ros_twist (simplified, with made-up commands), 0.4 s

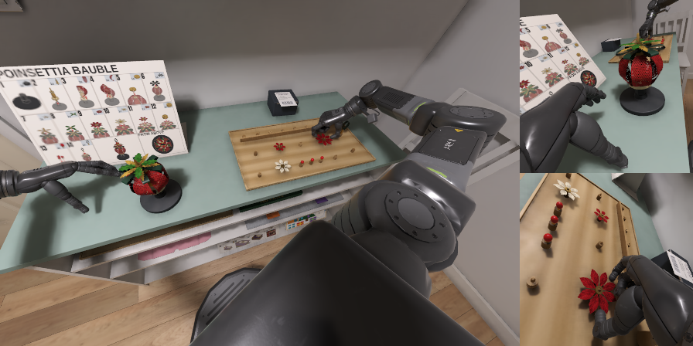R 310 -659 821, 0 0 -100, 73 68 0, 35, tips 15 12 111, 15 81 112, 6 43 74, -10 41 66, -21 39 59. L 562 84 861, -37 -39 -85, -31 91 -29, 96, tips 15 12 123, 21 -106 124, 4 -106 125, -13 -107 122, -28 -104 102. Base. Head -43 49. Camera 100 -55 1306, 40 -44 -80, -67 -74 7

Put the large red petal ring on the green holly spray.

right_twist: {linear: {x: -0.001, y: 0.001, z: -0.005}, angular: {x: 0.00, y: 0.00, z: 0.00}}
right_gripper: {position: 0.035}
right_thumb: {thumb_x: 0.000, thumb_y: 0.000, thumb_z: 0.000}
right_index: {index_x: 0.000, index_y: 0.000, index_z: 0.000}
right_middle: {middle_x: 0.000, middle_y: 0.000, middle_z: 0.000}
right_ring: {ring_x: 0.000, ring_y: 0.000, ring_z: 0.000}
right_little: {little_x: 0.000, little_y: 0.000, little_z: 0.000}
left_twist: {linear: {x: 0.000, y: 0.000, z: 0.000}, angular: {x: 0.00, y: 0.00, z: 0.00}}
left_gripper: {position: 0.096}
left_thumb: {thumb_x: 0.000, thumb_y: 0.000, thumb_z: 0.000}
left_index: {index_x: 0.000, index_y: 0.000, index_z: 0.000}
left_middle: {middle_x: 0.000, middle_y: 0.000, middle_z: 0.000}
left_ring: {ring_x: 0.000, ring_y: 0.000, ring_z: 0.000}
left_little: {little_x: 0.000, little_y: 0.000, little_z: 0.000}
cmd_vel: {linear: {x: 0.000, y: 0.000}, angular: {z: 0.000}}
head: {pan: 0.00, tilt: 0.00}
